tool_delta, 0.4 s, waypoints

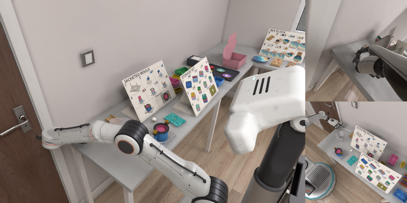R -401 878 849, 6 98 17, 28 -18 94, 0, tips 46 111 134, 41 156 172, 7 58 91, -14 54 83, -32 53 78. Base. Camera 879, 0 56 83, 100 -1 0

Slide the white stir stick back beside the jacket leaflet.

R499499503t500500500i500500500m500500501r500500500l500500500
